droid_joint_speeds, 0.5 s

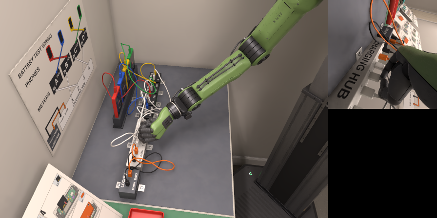R joints -5 21 73 2 -53, 521 -381 64, 65 -65 -39, 71 71 -1, 0, tips 14 38 106, 19 52 109, 7 45 63, -10 43 57. Torso joints 876. Base. Camera 807 157 824, -41 -55 -73, -80 60 0

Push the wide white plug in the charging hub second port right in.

[-0.03, 0.01, 0.10, -0.07, 0.01, 0.99, -0.003, -0.030, 0.011, -0.006, 0.037, 0.013, -0.002, -0.002, 0.017, 0.000, -0.006, 0.012, 0.000, 0.000, 0.000, 0.000]
